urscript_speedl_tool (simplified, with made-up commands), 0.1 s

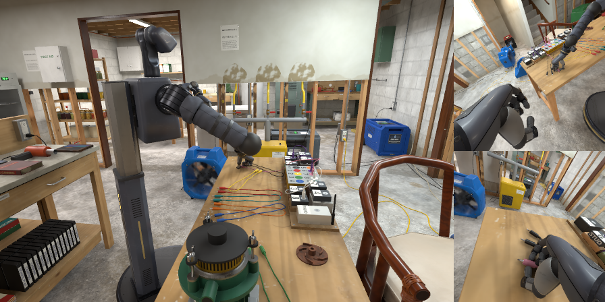R 69 536 1381, -20 96 18, 65 -1 76, 5, tips 18 32 106, 18 61 108, 7 44 74, -10 40 66, -21 39 60. L -162 260 1737, -9 96 -26, -95 0 31, 8, tips 17 -31 106, 18 -63 108, 6 -43 74, -10 -41 66, -22 -39 59. Base. Camera 532, -1 30 96, 100 3 0

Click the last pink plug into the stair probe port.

right: speedl(in_tool([0.000, 0.000, 0.000, 0.00, 0.00, 0.00]), a=5)
right: rq_move(252)
right: set_thumb([0.000, 0.000, 0.000])
right: set_index([0.002, -0.013, 0.000])
right: set_middle([0.000, 0.000, 0.000])
right: set_ring([0.000, 0.000, 0.000])
right: set_little([0.000, 0.000, 0.000])
left: speedl(in_tool([0.000, 0.000, 0.000, 0.00, 0.00, 0.00]), a=5)
left: rq_move(234)
left: set_thumb([0.000, 0.000, 0.000])
left: set_index([0.000, 0.000, 0.000])
left: set_middle([0.000, 0.000, 0.000])
left: set_ring([0.000, 0.000, 0.000])
left: set_little([0.000, 0.000, 0.000])
set_base([0.000, 0.000, 0.00])
